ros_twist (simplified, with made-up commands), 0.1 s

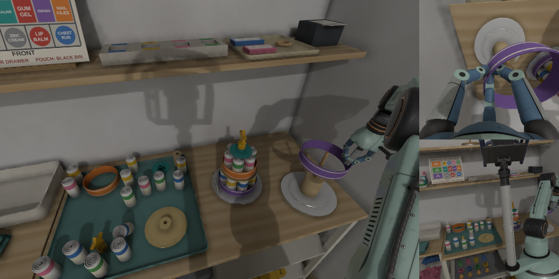R 336 -485 217, 8 9 -99, 64 76 12, 0, tips 0 -8 147, 6 4 146, -6 5 147. Base. Camera 52 178 730, 72 -29 -63, -37 -93 0

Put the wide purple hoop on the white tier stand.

twist: {linear: {x: 0.004, y: 0.002, z: -0.274}, angular: {x: -0.10, y: 0.09, z: 0.00}}
gripper: {position: 0.001}
thumb: {thumb_x: 0.000, thumb_y: 0.000, thumb_z: 0.000}
index: {index_x: 0.000, index_y: 0.000, index_z: 0.000}
middle: {middle_x: 0.000, middle_y: 0.000, middle_z: 0.000}
cmd_vel: {linear: {x: 0.000, y: 0.000}, angular: {z: 0.00}}
